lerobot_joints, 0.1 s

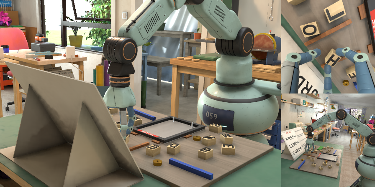R joints 0 47 73 0 52 -121, 604 1 52, 1 0 -100, -53 85 -1, 41, tips 0 -27 146, 25 14 147, -25 14 147. Torso joints 290. Base. Camera 1264 735 412, -69 -68 -23, -70 71 2
{"j1.pos": -0.2, "j2.pos": 47.5, "j3.pos": 73.3, "j4.pos": -0.3, "j5.pos": 51.9, "j6.pos": -121.3, "grip.pos": 29, "thumb_x.pos": 0.0, "thumb_y.pos": -27.4, "thumb_z.pos": 146.0, "index_x.pos": 25.1, "index_y.pos": 14.2, "index_z.pos": 147.1, "middle_x.pos": -25.2, "middle_y.pos": 13.6, "middle_z.pos": 146.7, "t1.pos": 290.3, "forward.pos": 0.0, "left.pos": 0.0, "turn_left.pos": 0.0}

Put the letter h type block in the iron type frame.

{"j1.pos": -0.4, "j2.pos": 44.6, "j3.pos": 75.6, "j4.pos": -0.4, "j5.pos": 52.5, "j6.pos": -118.6, "grip.pos": 28, "thumb_x.pos": 0.0, "thumb_y.pos": -27.8, "thumb_z.pos": 146.1, "index_x.pos": 23.9, "index_y.pos": 14.5, "index_z.pos": 147.1, "middle_x.pos": -23.1, "middle_y.pos": 14.1, "middle_z.pos": 146.5, "t1.pos": 290.4, "forward.pos": 0.0, "left.pos": 0.0, "turn_left.pos": 0.0}
